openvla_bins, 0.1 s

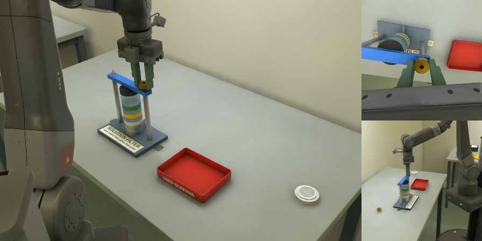R -99 -100 1012, 4 84 55, 86 25 -44, 28. Camera 668, -4 -84 -55

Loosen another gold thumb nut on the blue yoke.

128 128 128 128 128 128 100
